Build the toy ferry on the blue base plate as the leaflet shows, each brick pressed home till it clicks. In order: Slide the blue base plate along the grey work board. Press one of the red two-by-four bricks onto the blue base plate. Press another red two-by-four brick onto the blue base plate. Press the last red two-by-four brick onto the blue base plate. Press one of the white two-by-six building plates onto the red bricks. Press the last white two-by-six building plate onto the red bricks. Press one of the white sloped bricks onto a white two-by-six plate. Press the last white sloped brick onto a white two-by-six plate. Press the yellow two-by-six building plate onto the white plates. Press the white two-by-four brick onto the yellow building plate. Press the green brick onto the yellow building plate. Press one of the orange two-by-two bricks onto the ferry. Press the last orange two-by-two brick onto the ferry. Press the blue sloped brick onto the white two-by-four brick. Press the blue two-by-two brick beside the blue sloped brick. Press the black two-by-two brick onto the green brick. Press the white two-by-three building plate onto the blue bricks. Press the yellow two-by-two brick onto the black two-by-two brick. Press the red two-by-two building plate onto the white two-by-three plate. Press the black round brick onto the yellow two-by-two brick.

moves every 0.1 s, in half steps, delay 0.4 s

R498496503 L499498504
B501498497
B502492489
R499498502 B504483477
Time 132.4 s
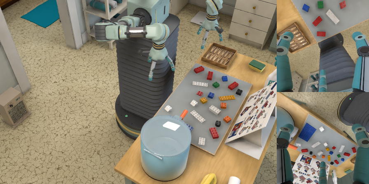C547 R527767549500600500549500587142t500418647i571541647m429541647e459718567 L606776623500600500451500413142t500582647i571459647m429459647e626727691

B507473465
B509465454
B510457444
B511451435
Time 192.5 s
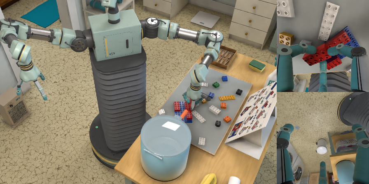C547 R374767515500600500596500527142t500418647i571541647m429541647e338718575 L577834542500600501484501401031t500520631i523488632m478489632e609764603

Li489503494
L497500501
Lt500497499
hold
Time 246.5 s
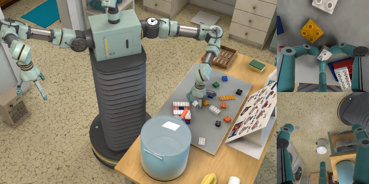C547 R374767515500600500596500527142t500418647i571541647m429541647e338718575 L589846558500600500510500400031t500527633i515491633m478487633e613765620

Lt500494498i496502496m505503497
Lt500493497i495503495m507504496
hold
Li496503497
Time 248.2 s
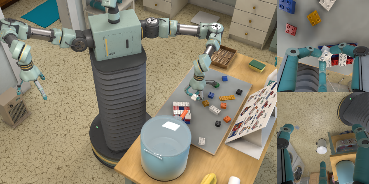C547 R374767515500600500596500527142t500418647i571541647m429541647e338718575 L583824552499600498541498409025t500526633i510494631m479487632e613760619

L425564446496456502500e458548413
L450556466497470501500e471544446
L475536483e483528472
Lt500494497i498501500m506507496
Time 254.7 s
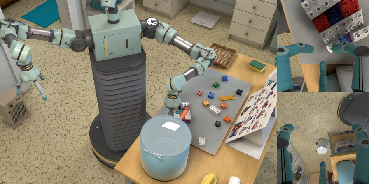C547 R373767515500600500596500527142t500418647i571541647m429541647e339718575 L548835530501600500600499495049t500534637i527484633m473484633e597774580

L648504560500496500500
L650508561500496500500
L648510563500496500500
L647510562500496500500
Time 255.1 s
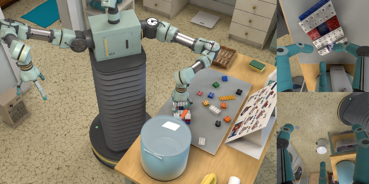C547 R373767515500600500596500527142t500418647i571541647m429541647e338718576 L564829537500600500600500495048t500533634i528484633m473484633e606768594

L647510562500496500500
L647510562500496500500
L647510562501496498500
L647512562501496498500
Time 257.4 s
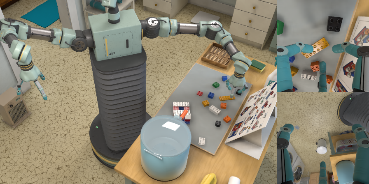C547 R374767515500600500596500527142t500418647i571541647m429541647e338718575 L646837569500600500600500503048t500532633i528484633m473484633e613764630

L501520503t500497498i496502498m504502498
L499508502500500500500t500500499i502498501m498498501
Lt500500501
Lt500501501i503498502
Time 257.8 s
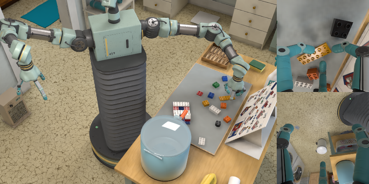C547 R374767515500600500596500527142t500418647i571541647m429541647e338718575 L646847570500600500599500512042t500531633i525486632m476486632e613767629

hold
hold
Lt500497500i496503500m504503500
hold
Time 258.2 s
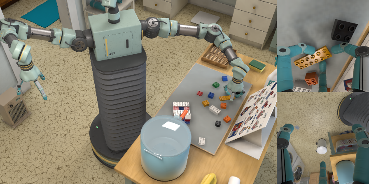C547 R374767515500600500596500527142t500418647i571541647m429541647e338718575 L646849570500600500599500512043t500530632i525485632m475485632e613767628

Lt500495500i496503500
Lt500495500i496503500m504502500
Li499500500m500499500
Lt500496500i500499500m500499500
Lt500497500
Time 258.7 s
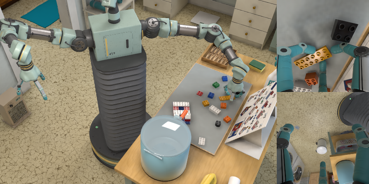C547 R374767515500600500596500527142t500418647i571541647m429541647e338718575 L646849570500600500599500512037t500527633i523487633m477487632e613767628

Lt500500499i496502499m503502499
Lt500499497i492505496m507505496
Lt500497497i490506495m510506495
hold
Lm510503495
Lt500498499i492502496m508501496
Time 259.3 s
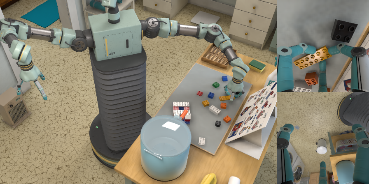C547 R374767515500600500596500527142t500418647i571541647m429541647e338718575 L646849570500600500599500512033t500523633i522487633m478487633e613767628

hold
hold
L489478498500508500500
L474460492500516500500
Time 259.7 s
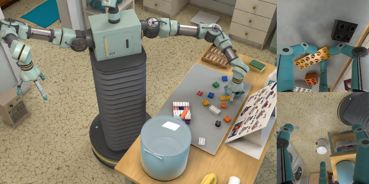C547 R374767515500600500596500527142t500418647i571541647m429541647e338718575 L646849570500600500599500512032t500523631i522489633m478489632e613767628

L446444480500530500500
L421442470500542500500
L399450463500556500500i491502496
L390460459500564500500t500499500m509501496
L385468455499572502500
L385476455499576502500
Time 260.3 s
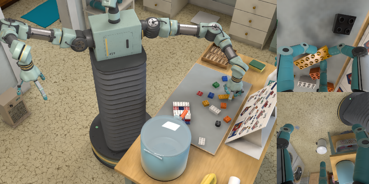C547 R374767515500600500596500527142t500418647i571541647m429541647e338718575 L641843568500600500600500502032t500523631i522489633m478489632e613765630

L385480455499580502500i491502495
L385484455500582500500
L385486455500582500500e498496443
L385488455500582500500e495498436
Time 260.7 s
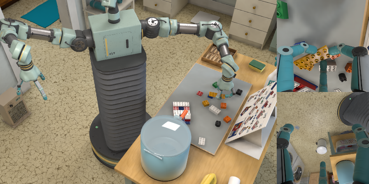C547 R374767515500600500596500527142t500418647i571541647m429541647e338718575 L622836560500600500593500464032t500523632i522489633m478489632e613764629

L385490455499580502500
L383492454499578502500
L383494454499574502500
L385496455500568500500m510501496
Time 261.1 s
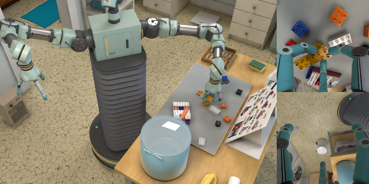C547 R374767515500600500596500527142t500418647i571541647m429541647e338718575 L603834553500600500566500425032t500523632i522489633m478489632e613763620

L390500459500560500500i490501495
L398502462502550501500
L417506470501536503500
L440506478499524502500m510501495
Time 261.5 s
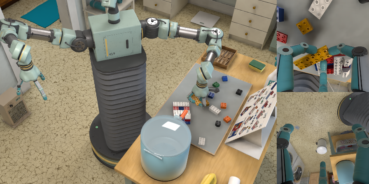C547 R374767515500600500596500527142t500418647i571541647m429541647e338718575 L586833546500600499531499405032t500523632i522489633m478489632e611764611

L466506489
Lt500500501
hold
hold
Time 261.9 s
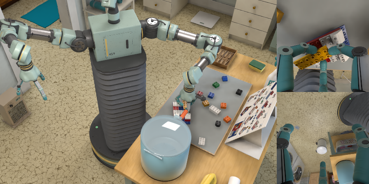C547 R373767515500600500596500527142t500418647i571541647m429541647e338718575 L568834539500600500500500400032t500522632i522489633m478489633e607765597

L501498503500500500500t500500499i495501498m505501498
hold
L501500503496500499500
L502506501487498501500
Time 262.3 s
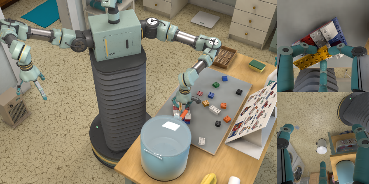C547 R373767515500600500596500527142t500418647i571541647m429541647e338718576 L564835537499600500495500400032t500523632i522489633m478489633e606766594

L502514501486498503500
L501520503489498502500
L502518501
L500516500
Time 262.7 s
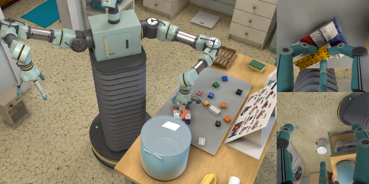C547 R373767515500600500596500527142t500418647i571541647m429541647e338718575 L564835537500600498495498400032t500523632i522489633m478489633e606767595

L501510498
L498506499
L498502499
Lt500499499i494502497m506502497
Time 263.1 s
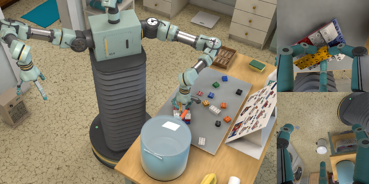C547 R374767515500600500596500527142t500418647i571541647m429541647e338718575 L564838537499600493496493400032t500523631i522489633m478489633e607769597

L500500500t500498499i493502497m507502497
L501500498i492502496
L503500499
Lt500497499m508503496
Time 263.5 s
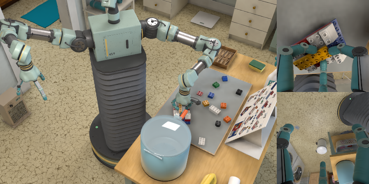C547 R373767515500600500596500527142t500418647i571541647m429541647e338718575 L564839536499600493496493400032t500523632i522490633m478489633e606770596

L503500502i491503496m509503496
L502500504t500496498i490504495m510504495
hold
L501502503
L501506503
L501510503
L501512503m511504495
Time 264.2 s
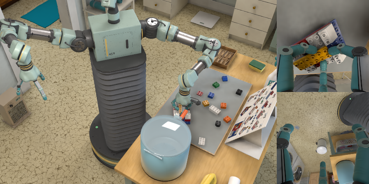C547 R373767515500600500596500527142t500418647i571541647m429541647e338718575 L564840536499600492496492400032t500522631i522489632m478489633e606770596

hold
hold
L501500506
L502490504i490502496
L502488504
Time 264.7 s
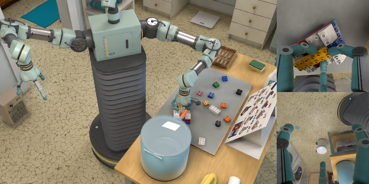C547 R373767515500600500596500527142t500418647i571541647m429541647e338718575 L564840536499600492496492400031t500522630i522490632m478489632e606770596

Lt500498499i492501497m509502496
Lt500499500i494500499m508501496
hold
hold
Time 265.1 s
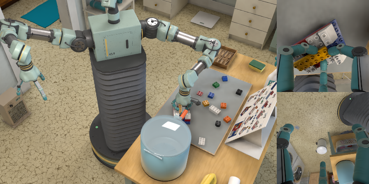C547 R374767515500600500596500527142t500418647i571541647m429541647e338718575 L564840536499600493496493400029t500521631i520491631m478490633e606770596

hold
Li493501497
hold
hold
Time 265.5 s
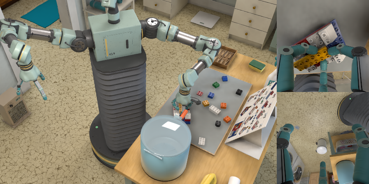C547 R373767515500600500596500527142t500418647i571541647m429541647e338718576 L564839536499600492496492400030t500521631i521490632m478490633e606769596

L501498503
Lm508501495
Li494500498
Lt500499499
hold
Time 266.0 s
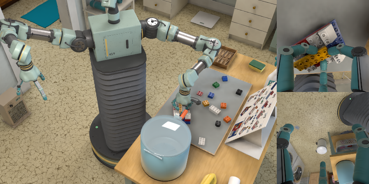C547 R373767515500600500596500527142t500418647i571541647m429541647e338718575 L564839536499600493496492400030t500521631i521490632m478490633e606769596

hold
L502498504498498511500
L504500505495496518500
L505504503495496518500
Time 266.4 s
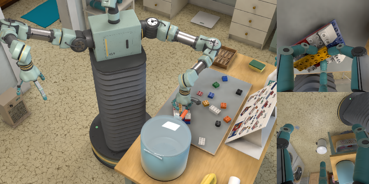C547 R374767515500600500596500527142t500418647i571541647m429541647e338718575 L564839536499600493496492400030t500521631i521490632m478490632e606769596

L503504502
L503504499m509502495
hold
L502500501t500498499i493501498m510503494
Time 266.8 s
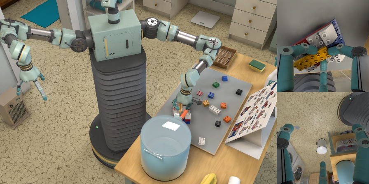C547 R373767515500600500596500527142t500418647i571541647m429541647e338718575 L564839536491599491498490400030t500521631i521490632m478489632e608770600

L501500503i492502498m511503494
L498500503t500497499m512503493
hold
L496500502
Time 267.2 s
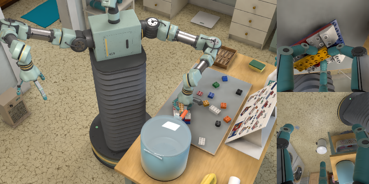C547 R373767515500600500596500527142t500418647i571541647m429541647e338718575 L564840536490599490499490401030t500521631i520490631m478489632e608771601

L496502499i492501498
L497502498m512504493
L499502497
hold
L503502499
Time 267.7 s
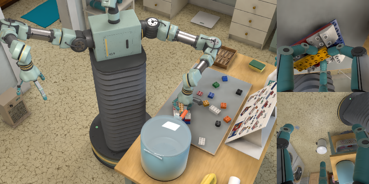C547 R374767515500600500596500527142t500418647i571541647m429541647e338718575 L564840536490599490499490401029t500521631i521490631m478489632e608771601

L503502502
L502504504
L502508504
L502514504i493500499
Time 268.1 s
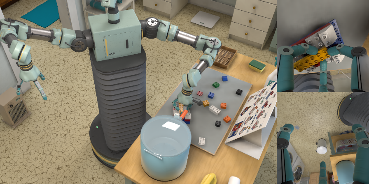C547 R373767515500600500596500527142t500418647i571541647m429541647e338718575 L564840535490599490499490401029t500521631i520490631m478489632e608771600

hold
hold
Li493500500
hold
hold
